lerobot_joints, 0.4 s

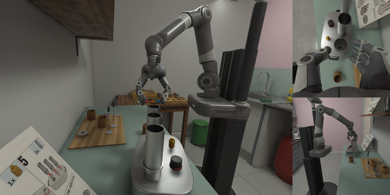R joints 34 11 65 122 16 48 -10, 426 333 275, -1 54 -84, 99 10 4, 62, tips 0 -43 176, 30 41 178, 0 42 178, -30 41 178. Torso joints 743. Base. Camera 446 896 419, 2 -97 -24, -100 -3 4
{"j1.pos": 34.0, "j2.pos": 11.1, "j3.pos": 65.0, "j4.pos": 121.5, "j5.pos": 16.4, "j6.pos": 48.2, "j7.pos": -9.6, "grip.pos": 41, "thumb_x.pos": 0.0, "thumb_y.pos": -43.5, "thumb_z.pos": 175.6, "index_x.pos": 30.3, "index_y.pos": 41.2, "index_z.pos": 177.8, "middle_x.pos": 0.0, "middle_y.pos": 42.0, "middle_z.pos": 178.2, "ring_x.pos": -30.3, "ring_y.pos": 41.4, "ring_z.pos": 177.8, "t1.pos": 742.7, "forward.pos": 0.0, "left.pos": 0.0, "turn_left.pos": 0.0}

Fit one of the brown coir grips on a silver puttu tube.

{"j1.pos": 46.1, "j2.pos": 15.4, "j3.pos": 65.6, "j4.pos": 125.1, "j5.pos": 15.3, "j6.pos": 52.5, "j7.pos": -25.6, "grip.pos": 41, "thumb_x.pos": 0.0, "thumb_y.pos": -43.9, "thumb_z.pos": 175.7, "index_x.pos": 30.3, "index_y.pos": 41.3, "index_z.pos": 177.9, "middle_x.pos": 0.0, "middle_y.pos": 42.0, "middle_z.pos": 178.1, "ring_x.pos": -30.3, "ring_y.pos": 40.7, "ring_z.pos": 178.0, "t1.pos": 742.7, "forward.pos": 0.0, "left.pos": 0.0, "turn_left.pos": 0.0}
